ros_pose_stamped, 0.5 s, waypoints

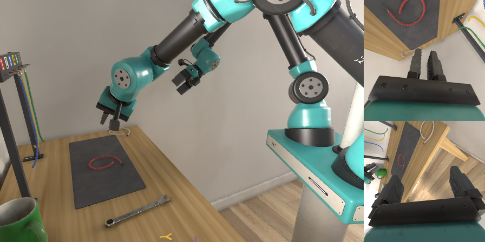R 544 -356 203, 77 19 -60, -24 -79 -56, 94. L 781 -5 171, 49 -39 -78, 86 5 51, 16. Camera 602 651 397, -7 -94 -34, -100 7 -1
right_pose: {position: {x: 0.5443, y: -0.3562, z: 0.2029}, orientation: {x: -0.864, y: 0.235, z: -0.389, w: 0.218}}
right_gripper: {position: 0.0940}
left_pose: {position: {x: 0.7813, y: -0.0054, z: 0.1711}, orientation: {x: 0.686, y: 0.646, z: 0.047, w: 0.330}}
left_gripper: {position: 0.0155}

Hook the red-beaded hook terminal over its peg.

right_pose: {position: {x: 0.5442, y: -0.3562, z: 0.2030}, orientation: {x: -0.864, y: 0.235, z: -0.389, w: 0.218}}
left_pose: {position: {x: 0.7398, y: -0.0037, z: 0.0958}, orientation: {x: 0.491, y: 0.804, z: -0.103, w: 0.318}}
